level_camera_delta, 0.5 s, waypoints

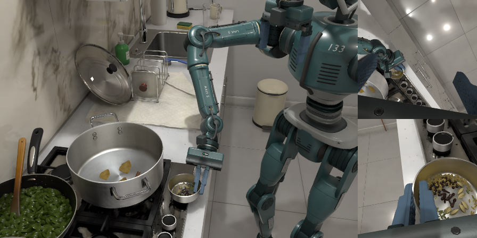R 60 745 723, -22 58 -78, -98 -9 20, 8. L 264 343 825, 0 100 0, 57 0 -82, 110. Camera 793, 0 56 83, 100 0 0

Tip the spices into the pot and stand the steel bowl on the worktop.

R516388495499501500492 L500500500
